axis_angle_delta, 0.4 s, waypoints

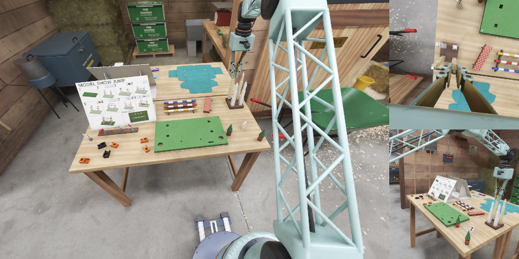R 1035 -21 237, 0 0 -100, -18 98 0, 13. Base. Camera 59 213 754, 66 3 -75, 4 -100 0

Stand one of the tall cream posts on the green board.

position: -7.8 11.6 2.6; rotation: -0.55 0.83 -0.01 0.2; gripper: 0.7
base: 0.0 0.0 0.0
